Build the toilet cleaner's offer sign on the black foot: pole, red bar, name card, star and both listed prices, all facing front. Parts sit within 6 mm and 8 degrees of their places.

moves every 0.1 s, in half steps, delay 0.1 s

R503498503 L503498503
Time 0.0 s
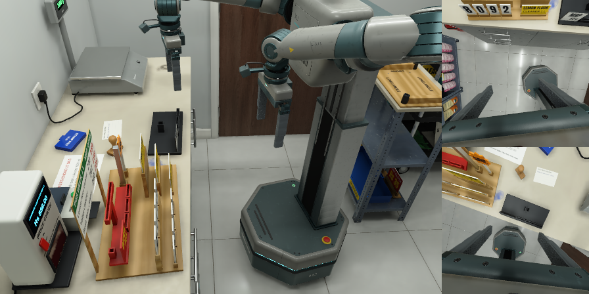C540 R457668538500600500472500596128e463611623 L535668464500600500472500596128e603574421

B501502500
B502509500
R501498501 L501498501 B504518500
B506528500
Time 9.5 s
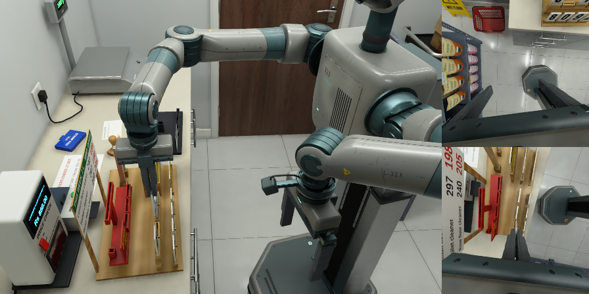C540 R455680415500600500599500514003e472615499 L541668363500600500472500596128e609574319

R503460627
R502486640
R503508649
R503522651501502499500
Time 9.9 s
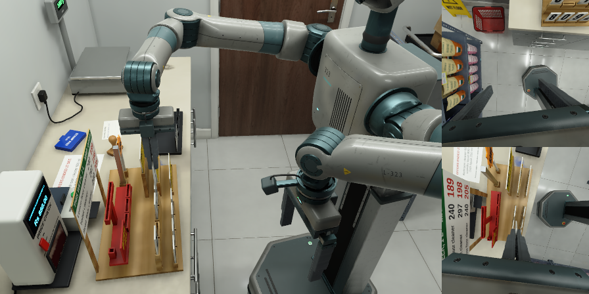C540 R454672432499600499599501513003e470610517 L541668363500600500472500596128e609574319

R504530653
R504532653
R504532653501502499500
R504532653e528520639
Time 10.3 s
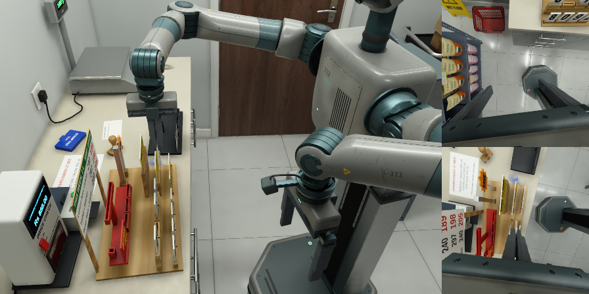C540 R454676455500600500599501513003e470613539 L541668363500600500472500596128e609574319

R504532653500502500500
R504532653500502500500
R504532653
R504532653501502499500
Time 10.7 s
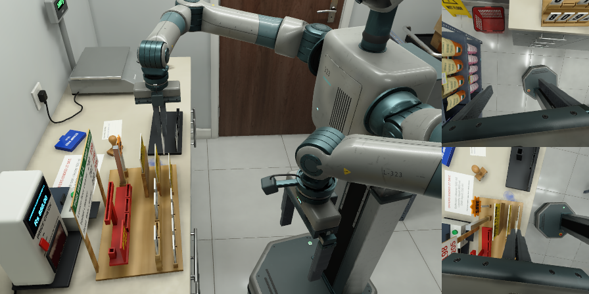C540 R454681478499600499599501512003e474616561 L541668363500600500472500596128e609574319

R504534653
R504532653e568520619
R504532653501502501500
R504532653
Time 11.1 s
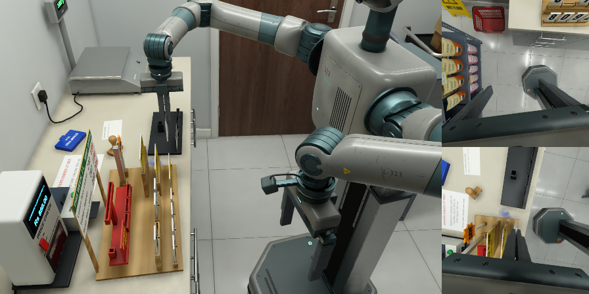C540 R453686501500600500599500511003e483620582 L541668363500600500472500596128e609574319

R506532651500504500500
R503532651
R503532651
R503532651
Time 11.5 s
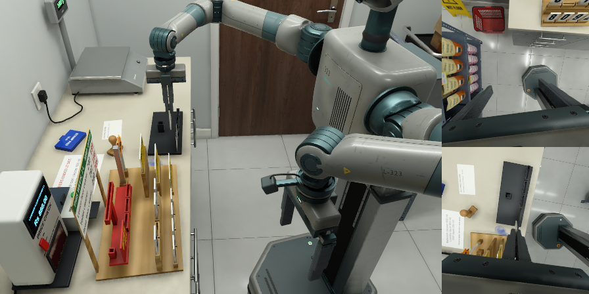C540 R453692525500600499600500509003e496624599 L541668363500600500472500596128e609574319

R504532650501502501500
R504532650
R504532650501502501500
R505532648
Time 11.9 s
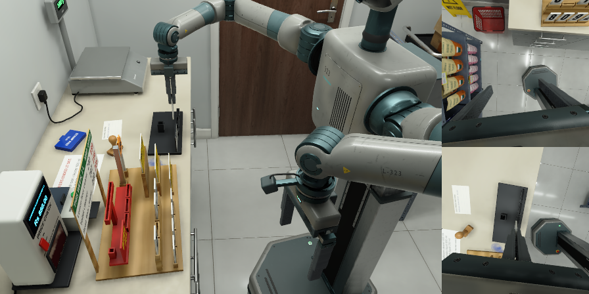C540 R453697548500600499600500509003e510627612 L541668363500600500472500596128e609574319

R504534639503502500500
R504536620
R503540586
R504542552
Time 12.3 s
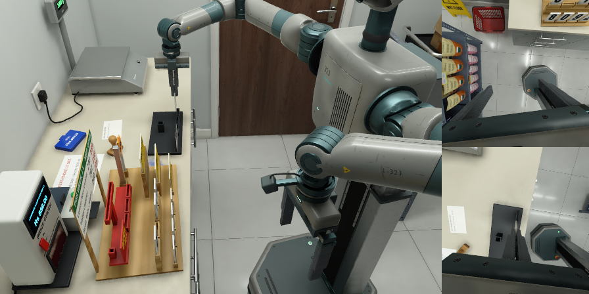C540 R452702569500600500600500508003e521628620 L541668363500600500472500596128e609574319

R503536524
R503526508
hold
R503504500499502501500
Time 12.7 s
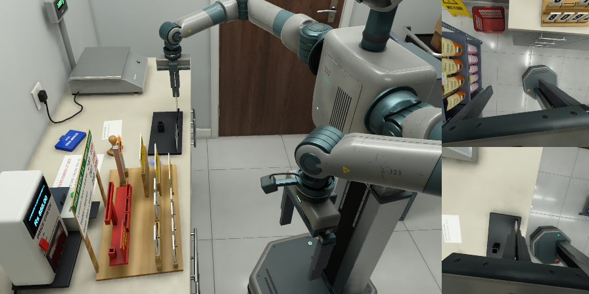C540 R452709576500600500600500508003e524630621 L541668363500600500472500596128e609574319

R503500500
hold
R503498500500500500500
hold
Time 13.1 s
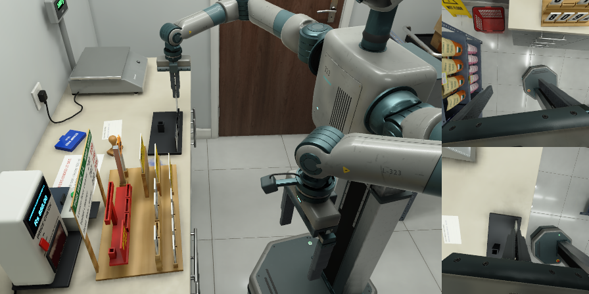C540 R453709576499600500600501507003e524630622 L541668363500600500472500596128e609574319

R501498499
R503502497
R505506494e491496498
R505508494
R504510496
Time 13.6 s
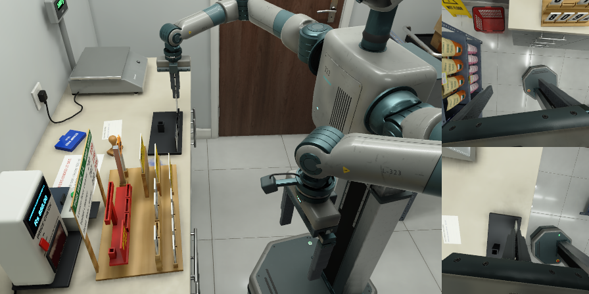C540 R453710576500600500600500507003e524630621 L541668363500600500472500596128e609574319

R503510497
R503512500
R503512500
R503514500
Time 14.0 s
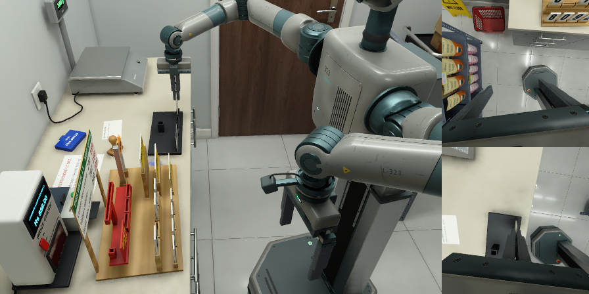C540 R453712575500600500600500507003e523629621 L541668363500600500472500596128e609574319

R501514499
R501514499500500500500
R501514499
R503514500
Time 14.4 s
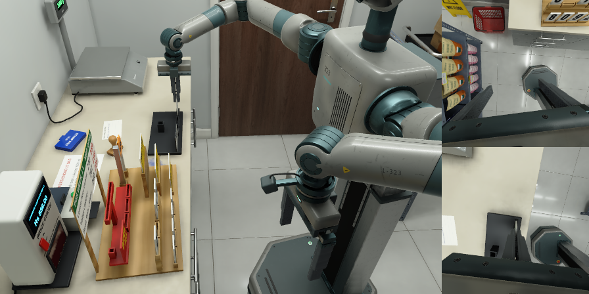C540 R453714575500600500600500507003e523630621 L541668363500600500472500596128e609574319

R503514500
R503512500
hold
hold
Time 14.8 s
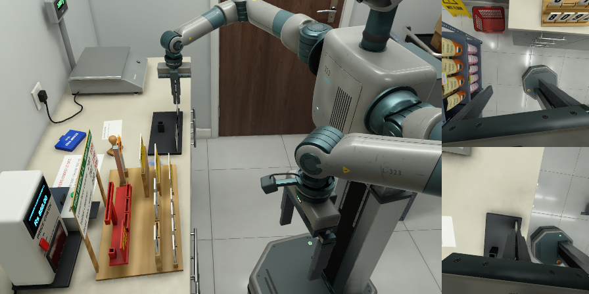C540 R453717575500600500600500507003e523630621 L541668363500600500472500596128e609574319

hold
R503500500500500500517
hold
hold
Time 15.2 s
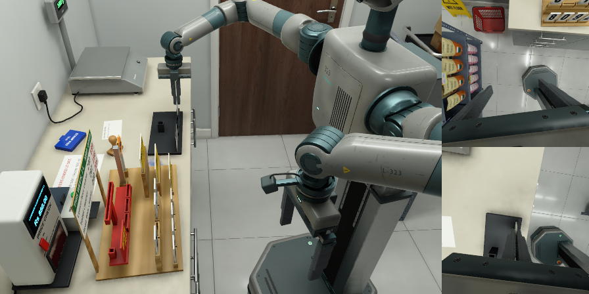C540 R453717575500600500600500507017e523631621 L541668363500600500472500596128e609574319

hold
R501494499
R501476499
R501454496
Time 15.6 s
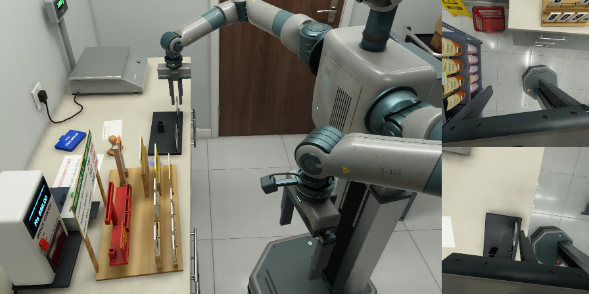C540 R453717576500600500600500507020e523631621 L541668363500600500472500596128e609574319

R503440470
R507440436
R508454399500498500500
R510472371e433494461
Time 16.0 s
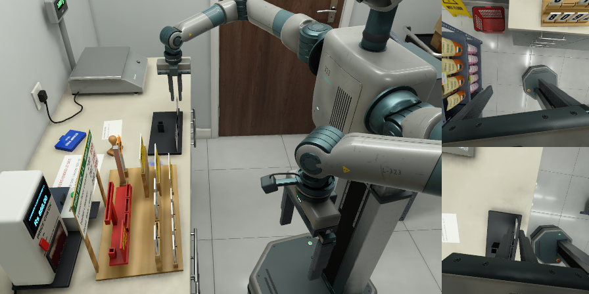C540 R453710572500600500600500507020e522629620 L541668363500600500472500596128e609574319

R509484357e421496450
R510492349500498500500e414496440
R511494348e409494433
R513494347499496499500e407498424
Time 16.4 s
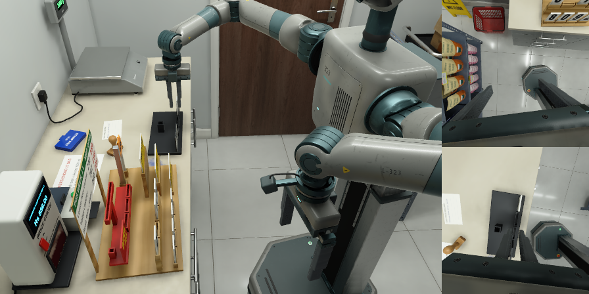C540 R454707552500600500600500508020e512629614 L541668363500600500472500596128e609574319

R513494347e407500418
R513494347e407502409
R513496347e409502404
R510496347500498500500
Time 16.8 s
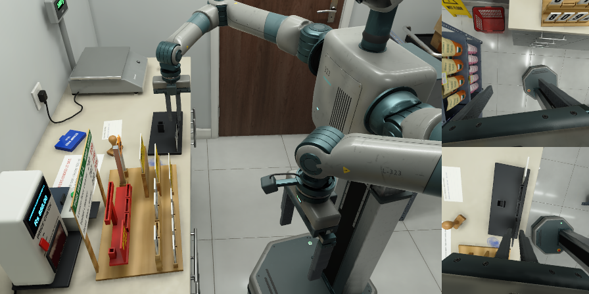C540 R456706528500600500600500509020e498628602 L541668363500600500472500596128e609574319

R510496347
R511496348499496501500
R511494348
R513494347e430502372
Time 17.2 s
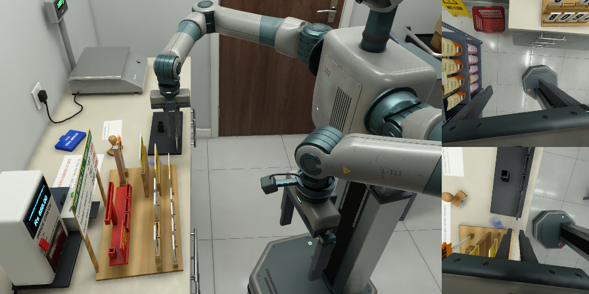C540 R458706505500600501599499510020e485629584 L541668363500600500472500596128e609574319

R513494347e436500366
R511494348499498499500e443498364
R511496348e450498357
R511496348500496500500e458502359
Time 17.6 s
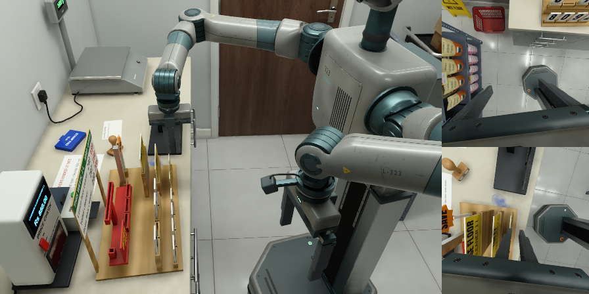C540 R460705481500600500599500512020e475629564 L541668363500600500472500596128e609574319

R511494348e465502352
R511494348499496501500 Le494498500
R510494349
R512496351
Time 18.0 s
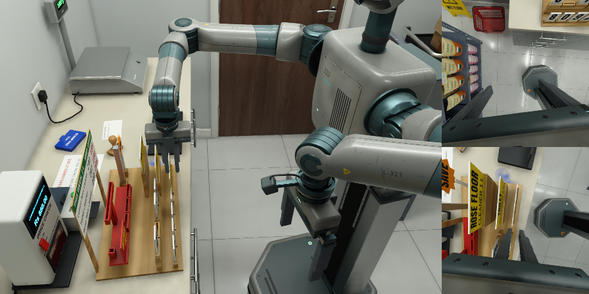C540 R462705457501600501599499513020e469629541 L541668363500600500472500596128e610574319

R511502361499498501500
R510506376
R507516409
R506528446
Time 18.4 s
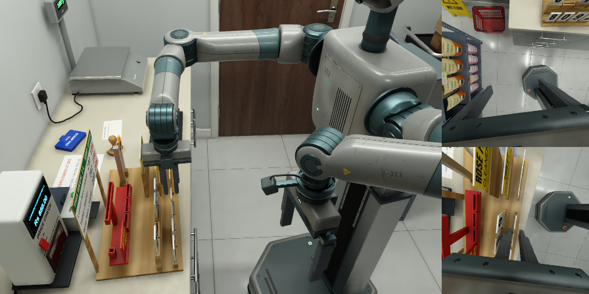C540 R463705435501600501599499514020e468629520 L541668363500600500472500596128e609574319

R503530476
R501526493
R501516499
R501508501
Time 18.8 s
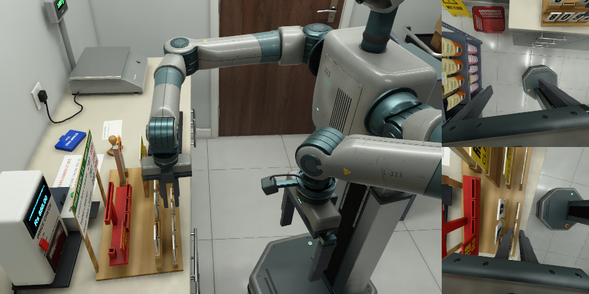C540 R464710428500600500599500514020e469632513 L541668363500600500472500596128e609574319

hold
hold
hold
hold
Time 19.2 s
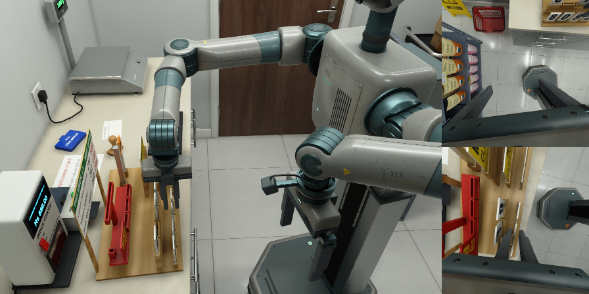C540 R464711428500600500599500515020e469633512 L541668363500600500472500596128e609574319

R502514504
R500528506
R502538507
R502538504
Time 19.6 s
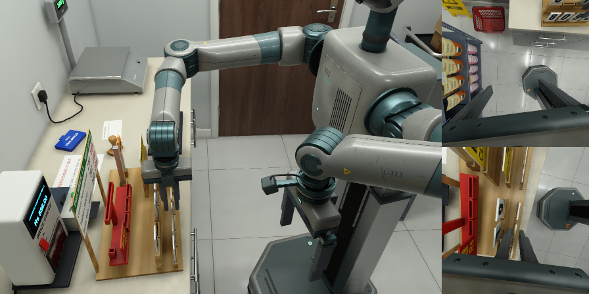C540 R464713428500600500599500515020e469634512 L541668363500600500472500596128e609574319

R502532504
R502522504
R501512501
hold
